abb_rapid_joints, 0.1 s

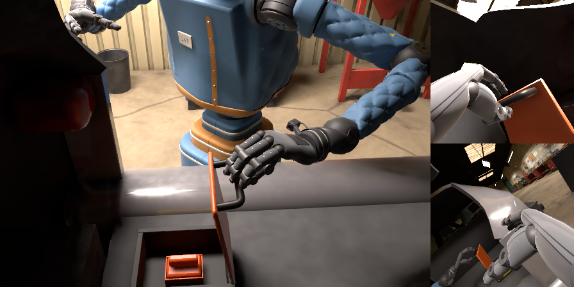R joints 32 55 -21 143 -116 29 -94, 440 -84 395, -7 99 -14, 99 9 11, 96, tips 17 -13 122, 29 106 124, 6 107 125, -18 107 121. L joints -37 68 35 113 -139 -15 -146, 536 451 281, 78 -30 -55, -55 9 -83, 28, tips 17 -24 123, 26 -69 125, 6 -69 125, -15 -69 120. Torso joints 206. Camera 928 748 705, -60 -54 -58, -66 75 -1
T_ROB_R: MoveAbsJ [31.8,55.3,-21.2,142.9,-116.4,29.2,-94.4], vmax, fine, tool0;
T_ROB_R: g_MoveTo 96.0;
T_ROB_R: Set_thumb [16.8,-12.7,121.9];
T_ROB_R: Set_index [29.1,105.9,123.5];
T_ROB_R: Set_middle [5.6,107.0,124.6];
T_ROB_R: Set_ring [-18.0,106.8,121.1];
T_ROB_L: MoveAbsJ [-36.9,67.8,34.8,113.4,-138.9,-15.0,-146.4], vmax, fine, tool0;
T_ROB_L: g_MoveTo 28.4;
T_ROB_L: Set_thumb [16.9,-24.2,123.5];
T_ROB_L: Set_index [25.5,-68.9,124.7];
T_ROB_L: Set_middle [5.6,-69.2,124.6];
T_ROB_L: Set_ring [-14.6,-69.1,120.5];
Set_torso [206.2];

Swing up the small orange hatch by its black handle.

T_ROB_R: MoveAbsJ [31.8,55.3,-21.2,142.9,-116.4,29.3,-94.4], vmax, fine, tool0;
T_ROB_L: MoveAbsJ [-35.9,63.1,42.2,119.9,-135.4,-1.0,-144.1], vmax, fine, tool0;
T_ROB_L: g_MoveTo 30.1;
T_ROB_L: Set_thumb [17.0,-23.1,123.5];
T_ROB_L: Set_index [25.1,-69.8,124.7];
T_ROB_L: Set_middle [5.6,-69.8,124.6];
T_ROB_L: Set_ring [-14.4,-69.8,120.3];
